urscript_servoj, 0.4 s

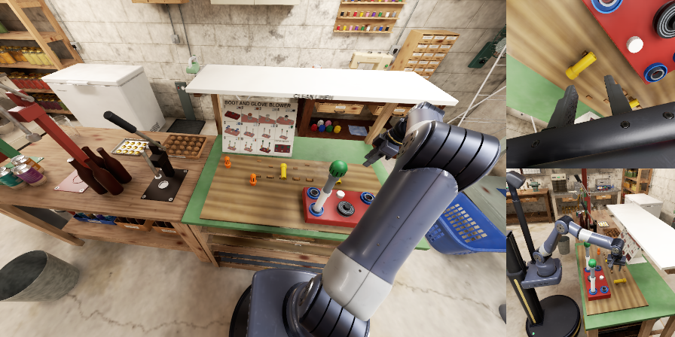R joints 32 46 52 15 84 81, 570 -249 214, 11 23 -97, -91 42 0, 39. Torso joints 518. Base. Camera 20 161 703, 68 8 -73, 11 -99 0
servoj([0.5568, 0.8039, 0.9063, 0.2625, 1.4632, 1.4120])
rq_move(164)
set_torso([0.518])
set_base([0.000, 0.000, 0.0000])

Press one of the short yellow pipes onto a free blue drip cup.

servoj([0.5099, 0.9069, 0.8683, 0.2609, 1.4073, 1.9938])
set_base([0.000, 0.000, 0.0001])
